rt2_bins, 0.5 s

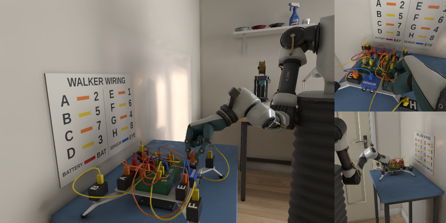R 591 -326 106, 57 6 -82, 27 -96 11, 1, tips 15 35 125, 16 58 126, 6 45 63, -10 43 56, -22 41 51. Base. Camera 1046 -20 324, -74 -65 -16, -66 75 -4

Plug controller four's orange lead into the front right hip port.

0 128 128 128 128 128 128 254 130 144 118 132 113 117 128 128 128 128 128 128 128 128 128 128 128 128
